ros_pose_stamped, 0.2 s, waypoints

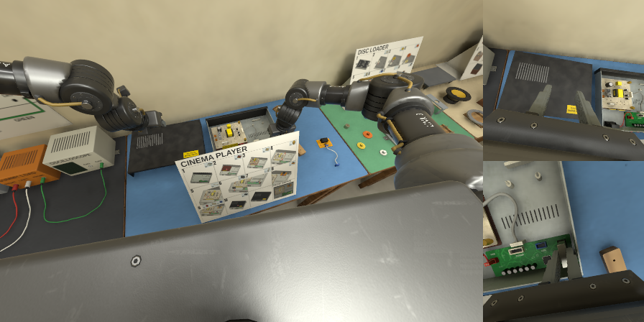R 557 -260 50, 15 1 -99, 11 -99 0, 13. L 572 239 235, 57 0 -82, 0 -100 0, 46. Base. Camera 116 -11 701, 47 -8 -88, -17 -99 0
right_pose: {position: {x: 0.5573, y: -0.2597, z: 0.0496}, orientation: {x: -0.996, y: -0.057, z: -0.074, w: 0.003}}
right_gripper: {position: 0.0131}
left_pose: {position: {x: 0.5717, y: 0.2393, z: 0.2346}, orientation: {x: 0.954, y: 0.000, z: 0.300, w: 0.000}}
left_gripper: {position: 0.0458}
base: {forward: 0.0000, left: 0.0000, turn_left: 0.000}

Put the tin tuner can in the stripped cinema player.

right_pose: {position: {x: 0.5566, y: -0.2594, z: 0.0508}, orientation: {x: -0.996, y: -0.051, z: -0.069, w: 0.004}}
right_gripper: {position: 0.0189}
left_pose: {position: {x: 0.5705, y: 0.2393, z: 0.2351}, orientation: {x: 0.955, y: -0.001, z: 0.296, w: -0.001}}
base: {forward: 0.0000, left: 0.0000, turn_left: 0.001}
